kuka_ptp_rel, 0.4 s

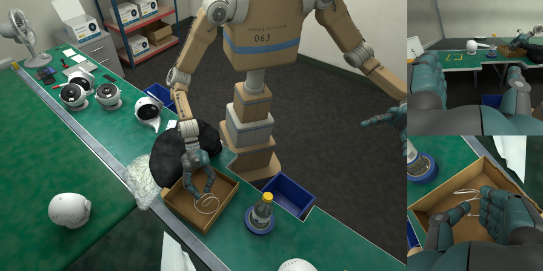R joints 0 34 92 34 -48 92, 559 -452 74, 68 0 -74, -1 -100 -1, 20, tips 0 -24 181, 43 21 184, 14 21 184, -14 21 184, -43 21 184. L joints 20 39 48 128 -80 -13, 589 355 218, 50 -86 -7, -87 -50 1, 156, tips 0 97 180, 43 -93 183, 14 -93 183, -14 -93 183, -43 -93 183. Torso joints 603. Camera 1030 -519 966, -65 13 -75, 23 97 -4

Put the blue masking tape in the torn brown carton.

R: PTP_REL {A1 -2.77, A2 4.98, A3 8.96, A4 0.52, A5 -3.87, A6 6.30}
R: GRIP(62.8)
R: SET_thumb({thumb_x 0.0, thumb_y -22.5, thumb_z -0.9})
R: SET_index({index_x 0.0, index_y 22.7, index_z -0.9})
R: SET_middle({middle_x 0.0, middle_y 22.7, middle_z -0.9})
R: SET_ring({ring_x 0.0, ring_y 22.7, ring_z -0.9})
R: SET_little({little_x 0.0, little_y 22.7, little_z -0.9})
